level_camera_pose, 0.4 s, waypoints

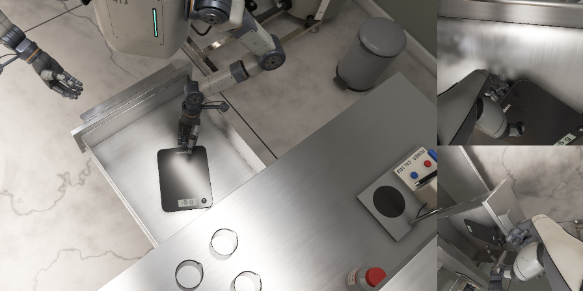R -344 1134 674, 89 0 -45, -2 100 -4, 44, tips 15 17 125, 21 76 125, 4 76 125, -13 77 122, -28 79 110. L 22 1315 565, -13 54 -83, -7 -84 -54, 56, tips 15 -11 124, 21 -82 126, 4 -82 125, -12 -83 121, -28 -85 109. Camera 2018, 8 91 41, 100 -9 0
R414783418589500455498600496044t500500500i500500500m500500500r500500500l500500500 L506829391487554417493416446056t500500500i500500500m500500500r500500500l500500500

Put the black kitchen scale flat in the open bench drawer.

R414783418589500455498600496045i500501499 L507826399487552416493415448075t500512500i500489500m500482499r500490500l500490497
